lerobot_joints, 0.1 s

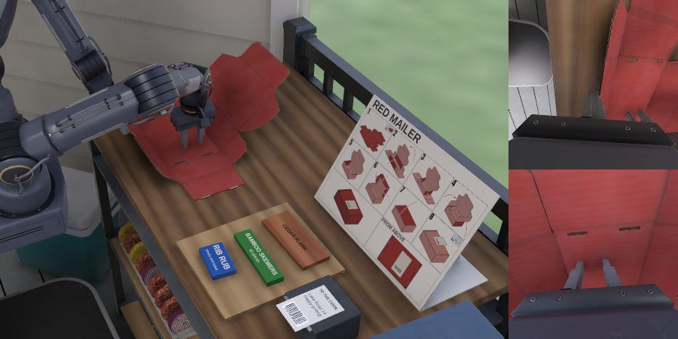R joints 10 62 36 83 -52 57 -44, 537 -57 876, 0 17 -99, -100 1 0, 36. L joints -43 39 -14 126 -57 18 -6, 378 39 906, 30 -4 -95, 96 1 30, 0. Torso joints 547. Base. Camera -73 -1542 2043, 37 69 -62, 88 -47 1
{"right_j1.pos": 10.2, "right_j2.pos": 61.5, "right_j3.pos": 36.0, "right_j4.pos": 82.5, "right_j5.pos": -52.1, "right_j6.pos": 56.9, "right_j7.pos": -44.5, "right_grip.pos": 33, "left_j1.pos": -42.7, "left_j2.pos": 39.0, "left_j3.pos": -14.2, "left_j4.pos": 126.0, "left_j5.pos": -56.6, "left_j6.pos": 17.5, "left_j7.pos": -6.2, "left_grip.pos": 0, "t1.pos": 547.4, "forward.pos": 0.0, "left.pos": 0.0, "turn_left.pos": 0.0}

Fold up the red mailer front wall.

{"right_j1.pos": 10.6, "right_j2.pos": 63.0, "right_j3.pos": 35.2, "right_j4.pos": 82.6, "right_j5.pos": -52.8, "right_j6.pos": 55.4, "right_j7.pos": -44.6, "right_grip.pos": 33, "left_j1.pos": -38.7, "left_j2.pos": 36.8, "left_j3.pos": -12.9, "left_j4.pos": 123.0, "left_j5.pos": -56.6, "left_j6.pos": 17.6, "left_j7.pos": -10.6, "left_grip.pos": 0, "t1.pos": 546.0, "forward.pos": 0.2, "left.pos": 0.0, "turn_left.pos": 0.0}
